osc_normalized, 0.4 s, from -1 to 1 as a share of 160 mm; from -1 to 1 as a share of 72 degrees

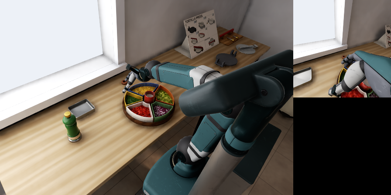R 492 -39 1008, 37 43 -82, 62 -77 -13, 83, tips 15 -2 124, 21 95 125, 4 96 126. Camera -64 457 1645, 46 -55 -69, -72 -69 7

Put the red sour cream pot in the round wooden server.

[0.018, 0.040, 0.021, 0.004, -0.002, 0.003, -0.75, 0.000, 0.000, 0.000, 0.000, 0.000, 0.000, 0.000, 0.000, 0.000]
